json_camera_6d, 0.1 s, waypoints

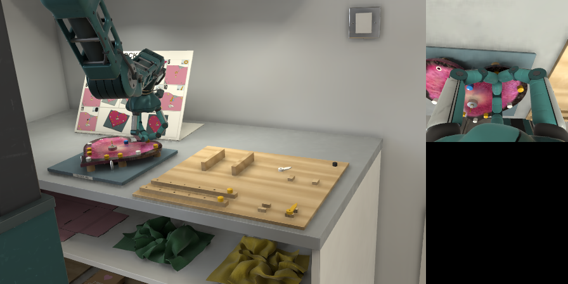R -191 -4 1340, 7 94 32, 56 23 -80, 2, tips 0 -6 135, 10 6 136, -9 5 136. Base. Camera 1314, -7 -95 -32
{"arm": {"position": [-0.191, -0.004, 1.340], "rotation": [0.828, -0.231, 0.512, 0.557, 0.232, -0.797], "gripper": 0.002, "thumb": [0.000, -0.006, 0.135], "index": [0.010, 0.006, 0.136], "middle": [-0.009, 0.005, 0.136]}, "base": [0.000, 0.000, 0.000]}

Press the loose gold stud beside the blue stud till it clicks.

{"arm": {"position": [-0.190, 0.001, 1.340], "rotation": [0.828, -0.218, 0.517, 0.558, 0.214, -0.802], "gripper": 0.001, "thumb": [0.000, -0.005, 0.134], "index": [0.004, 0.002, 0.133], "middle": [-0.004, 0.002, 0.133]}, "base": [0.000, 0.000, 0.000]}
